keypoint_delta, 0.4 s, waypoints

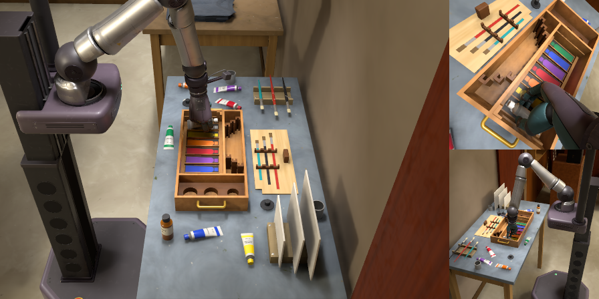R -41 1064 1328, 6 86 50, 11 49 -86, 22, tips 16 28 124, 24 64 125, 7 65 125, -10 43 56, -22 42 51. Base. Camera 1108, 1 67 74, 100 -2 0

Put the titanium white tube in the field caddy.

R500503499502507488499493511t499500500i500499500m500499500r500499500l500500500 B500500500
